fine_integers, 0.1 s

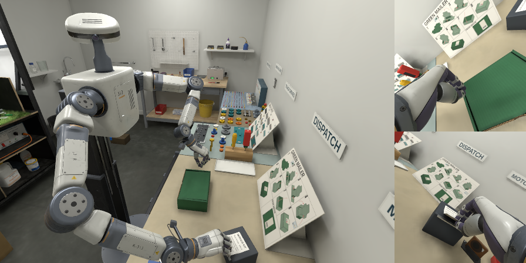R 621 -330 99, 52 28 -81, 71 39 59, 0, tips 15 41 123, 21 54 125, 4 54 125, -12 51 120, -27 52 109. L 470 79 143, 0 0 -100, -100 -4 0, 0, tips 15 -40 124, 21 -51 126, 4 -50 125, -12 -51 122, -28 -90 109. Base. Camera 592 -765 812, -15 87 -47, 98 17 1
62091,-32950,9931,13907,23374,7597,0,1512,4108,12277,2118,5355,12455,366,5442,12460,-1177,5125,12014,-2723,5237,10926,47010,7869,14270,-22642,21738,-14,0,1453,-4048,12444,2079,-5070,12573,445,-4964,12519,-1231,-5131,12186,-2782,-9041,10882,0,0,0

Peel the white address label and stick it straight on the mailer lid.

61993,-33015,11875,13781,23134,8005,36,1508,4780,12074,2017,4510,12100,464,5261,12367,-1227,5279,12118,-2730,5230,10927,46952,7885,14276,-22637,21732,-25,0,1544,-4338,12351,2099,-4794,12484,449,-4913,12453,-1238,-5202,12186,-2741,-9059,10891,-3,-1,-3
